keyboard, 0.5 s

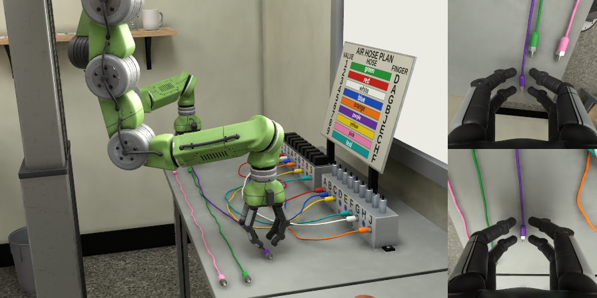R 75 589 1259, 0 100 0, 97 0 26, 19, tips 18 -17 147, 18 18 147, -18 18 147, -18 -18 146. L -143 588 1958, 1 100 0, -95 1 -33, 20, tips 19 18 147, 18 -17 147, -18 -18 147, -18 18 147. Base. Camera 1429, -1 28 96, 100 4 0

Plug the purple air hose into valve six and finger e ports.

R> f1 L> f2 s1 x1
